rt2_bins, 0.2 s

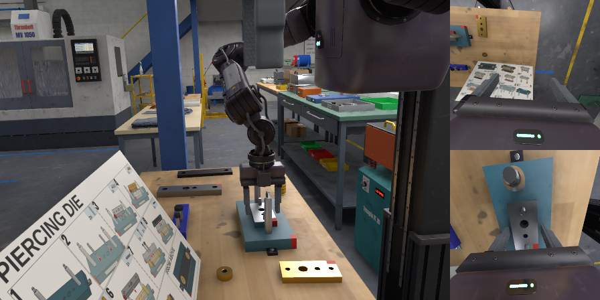R 260 -95 53, 0 0 -100, -100 2 0, 67. L 338 408 437, 0 -1 -100, 3 100 -1, 110. Base. Camera 388 734 431, -4 -97 -25, -100 5 -4

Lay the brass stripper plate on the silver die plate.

0 130 134 158 128 128 128 100 128 128 128 128 128 128 0 128 128 128
